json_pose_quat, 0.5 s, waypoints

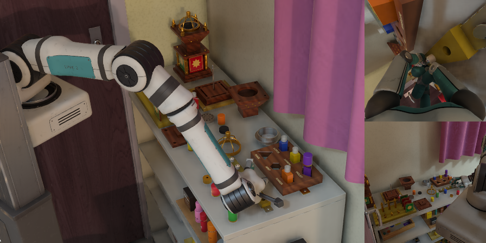R 417 -463 23, 73 44 -53, -63 73 -26, 15, tips 0 -14 146, -21 7 87, -10 -14 112, -9 13 147, -39 -13 146. Base. Camera -594 -1286 1115, 57 61 -55, 69 -72 -8
{"arm": {"position": [0.417, -0.463, 0.023], "rotation": [0.482, -0.362, 0.796, 0.057], "gripper": 0.015, "thumb": [0.000, -0.014, 0.146], "index": [-0.021, 0.007, 0.087], "middle": [-0.010, -0.014, 0.112], "ring": [-0.009, 0.013, 0.147], "little": [-0.039, -0.013, 0.146]}, "base": [0.000, 0.000, 0.000]}

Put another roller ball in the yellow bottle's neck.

{"arm": {"rotation": [0.483, -0.362, 0.796, 0.057], "gripper": 0.012, "thumb": [0.000, -0.012, 0.145], "index": [-0.020, 0.007, 0.093], "middle": [-0.012, -0.016, 0.105], "ring": [-0.006, 0.008, 0.145]}}
